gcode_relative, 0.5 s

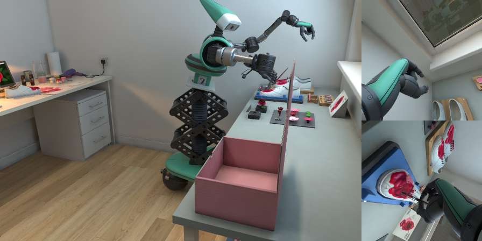R 466 -54 99, 60 -64 -48, 59 76 -28, 0, tips 17 35 107, 19 53 108, 7 45 66, -10 42 59, -21 40 53. L 699 126 365, 35 0 -94, -94 1 -35, 13, tips 15 -27 124, 15 -67 125, 6 -43 74, -10 -40 66, -21 -39 60. Base. Camera 51 -1978 519, -10 94 -34, 99 10 -2

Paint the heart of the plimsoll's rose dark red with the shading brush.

T1 G91 G1 X19.3 Y-5.2 Z3.6 A0.0 B0.0 C-0.2 S0.0
T2 G91 G1 X0.0 Y0.0 Z0.0 A0.0 B0.0 C0.0 S13.7
